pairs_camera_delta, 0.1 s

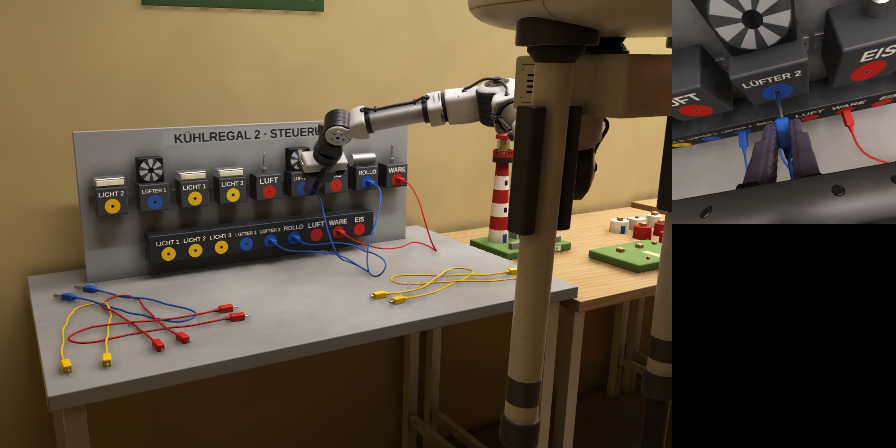R -62 -90 1675, -30 59 75, 89 -11 44, 14. Base. Camera 508, 0 -97 -24

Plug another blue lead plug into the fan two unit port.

position x=-6 y=-3 z=+12 rotation rx=+0.1 ry=+0.0 rz=+0.0 grip=-14 | base forward=+0 left=+0 turn_left=+0.0
